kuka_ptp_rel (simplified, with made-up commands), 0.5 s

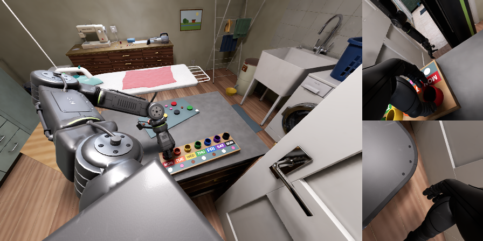R joints 1 15 -108 23 -34 -18 140, 41 -261 355, -49 -8 -87, 87 -2 -48, 81, tips 13 -10 103, 18 89 104, 3 90 105, -11 90 102, -24 88 86. L joints 60 102 -92 130 116 -57 -94, 234 318 847, 0 0 -100, 23 97 0, 36, tips 13 -15 104, 20 -64 105, 5 -64 105, -8 -34 54, -18 -33 48. Torso joints 692. Base. Head 48 47. Camera 104 61 1362, 46 51 -73, 74 -67 0

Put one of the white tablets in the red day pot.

L: PTP_REL {A1 1.08, A2 -0.41, A3 2.16, A4 -3.70, A5 2.74, A6 -3.90, A7 -1.90}
L: GRIP(36.6)
L: SET_ring({ring_x 0.0, ring_y -0.1, ring_z 1.1})
L: SET_little({little_x -0.4, little_y 0.1, little_z 1.1})
